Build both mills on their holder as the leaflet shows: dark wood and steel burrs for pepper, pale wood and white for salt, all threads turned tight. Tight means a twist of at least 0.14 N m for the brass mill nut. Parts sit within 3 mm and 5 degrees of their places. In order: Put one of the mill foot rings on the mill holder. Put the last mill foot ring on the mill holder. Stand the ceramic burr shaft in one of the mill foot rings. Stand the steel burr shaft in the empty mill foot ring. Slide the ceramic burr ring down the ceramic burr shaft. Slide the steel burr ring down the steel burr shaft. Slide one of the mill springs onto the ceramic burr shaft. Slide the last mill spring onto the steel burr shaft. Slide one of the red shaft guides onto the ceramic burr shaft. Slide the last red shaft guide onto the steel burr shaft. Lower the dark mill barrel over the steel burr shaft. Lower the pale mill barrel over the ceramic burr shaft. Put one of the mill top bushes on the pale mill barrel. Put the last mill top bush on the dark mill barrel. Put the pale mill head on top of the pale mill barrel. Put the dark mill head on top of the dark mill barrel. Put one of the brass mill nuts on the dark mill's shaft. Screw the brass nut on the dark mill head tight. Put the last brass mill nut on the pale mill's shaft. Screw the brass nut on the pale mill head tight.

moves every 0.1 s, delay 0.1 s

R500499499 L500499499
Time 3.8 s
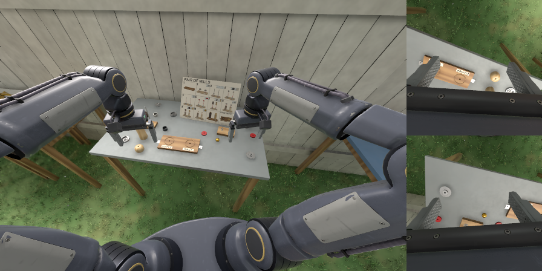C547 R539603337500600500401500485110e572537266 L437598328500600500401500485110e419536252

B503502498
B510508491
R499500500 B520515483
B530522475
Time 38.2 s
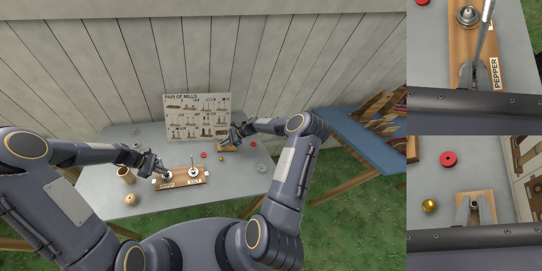C547 R525666380429571498498500600012e577575322 L452659329571571501501500400005e405554282

L500501499
L500501499
hold
hold
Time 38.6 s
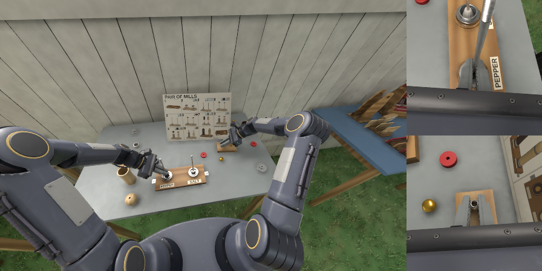C547 R525666380429571498498500600012e577575322 L452660329571571501501500400005e405554283

hold
L500502499
L500504499
L500503499
L500502499500500500521
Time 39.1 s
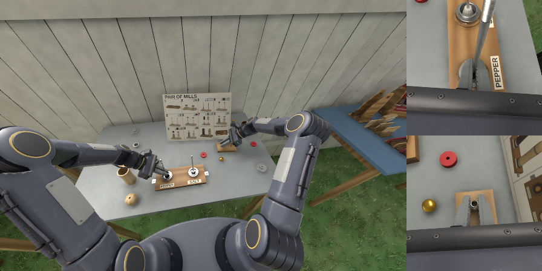C547 R525666380429571498498500600012e577575322 L452661329571571501501500400005e405555283

L500501499
hold
hold
hold
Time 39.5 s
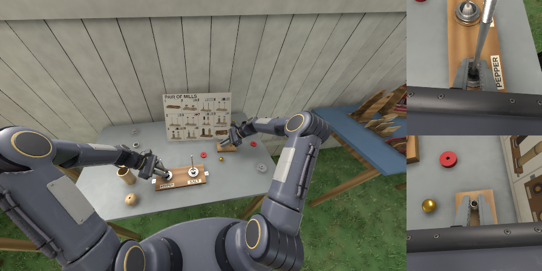C547 R525666380429571498498500600012e577575322 L452661329571571501501500400023e405556284

hold
L499499499
L497497499
L493495499
L487491499
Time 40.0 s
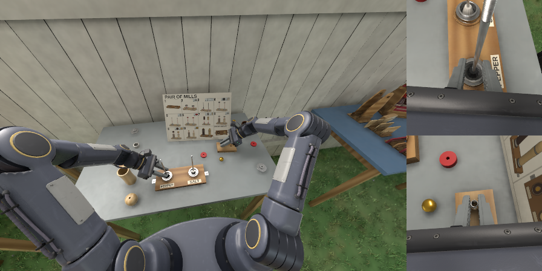C547 R525666380429571498498500600012e577575322 L451661329571571501501500400026e404555284

L481487501500499500530
L475483506500498500500
L471480512500496500500
L469480520500493500500
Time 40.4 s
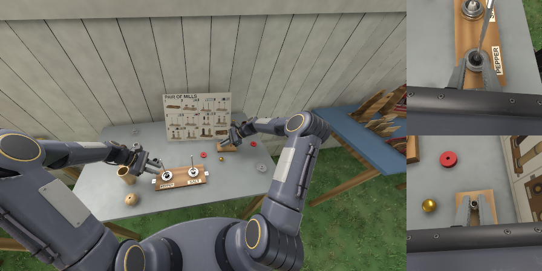C547 R525666380429571498498500600012e577575322 L441655332571571502503500400030e404553280

L466480527500491500500
L465485532500490500500
L462492535500489500500
L461501536500489500500
